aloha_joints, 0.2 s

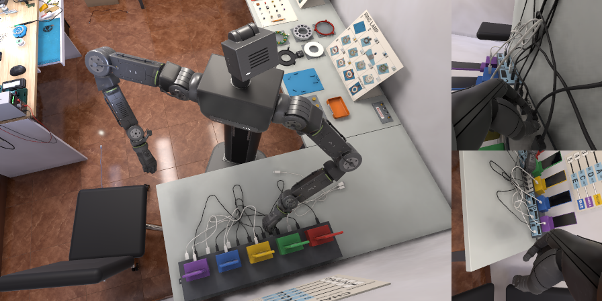R joints 2 101 -54 128 143 7 -113, 337 -340 966, 39 -18 -90, 42 91 0, 15, tips 13 20 105, 13 59 105, 6 37 62, -8 34 55, -18 33 50. L joints 2 58 -51 102 -22 -19 24, 415 274 821, 53 29 -80, -51 86 -2, 6, tips 13 -26 104, 13 -52 105, 5 -37 55, -8 -36 48, -19 -35 44. Torso joints 857. Base. Camera 585 119 2103, -36 -12 -93, -30 95 -1
[0.031, 1.020, -0.897, 1.788, -0.377, -0.336, 0.427, 0.07, 0.013, -0.026, 0.104, 0.013, -0.052, 0.105, 0.005, -0.037, 0.055, -0.008, -0.036, 0.048, -0.019, -0.035, 0.044, 0.030, 1.768, -0.950, 2.236, 2.499, 0.116, -1.976, 0.19, 0.013, 0.020, 0.105, 0.013, 0.059, 0.105, 0.006, 0.037, 0.062, -0.008, 0.034, 0.055, -0.018, 0.033, 0.050, 0.857, 0.000, 0.000, 0.000]

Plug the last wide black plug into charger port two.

[0.046, 1.021, -0.904, 1.778, -0.364, -0.330, 0.422, 0.00, 0.014, -0.032, 0.103, 0.014, -0.046, 0.104, 0.005, -0.037, 0.055, -0.008, -0.036, 0.048, -0.018, -0.035, 0.044, 0.026, 1.768, -0.945, 2.236, 2.502, 0.116, -1.978, 0.19, 0.013, 0.020, 0.105, 0.013, 0.059, 0.105, 0.006, 0.036, 0.061, -0.008, 0.034, 0.055, -0.018, 0.033, 0.049, 0.857, 0.000, 0.000, 0.000]
